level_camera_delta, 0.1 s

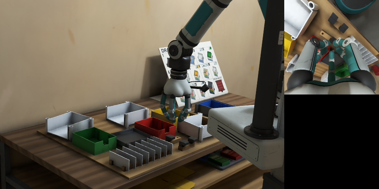R 149 528 1539, 1 100 0, -88 1 -48, 25, tips 0 -20 147, 19 -6 146, 12 16 147, -12 17 146, -19 -6 146. Base. Camera 1447, 1 28 96, 100 -5 0

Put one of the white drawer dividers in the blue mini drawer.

R475503460500483501499t500500500i500500500m500500499r500500500l500500500 B500500500
